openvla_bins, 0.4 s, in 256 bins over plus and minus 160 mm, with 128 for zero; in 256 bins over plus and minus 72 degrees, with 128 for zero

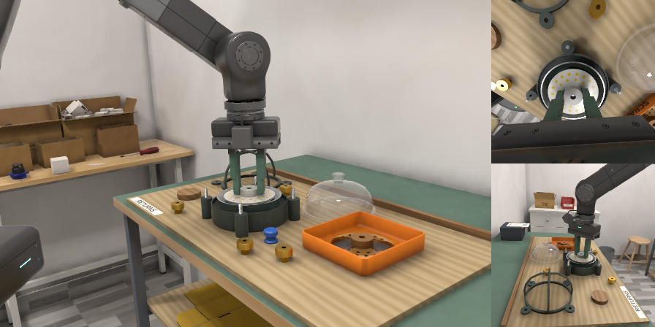R 6 41 788, 5 97 24, 98 0 -19, 31. Camera 298, -5 -97 -24

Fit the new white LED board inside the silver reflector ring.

128 140 131 128 128 128 59
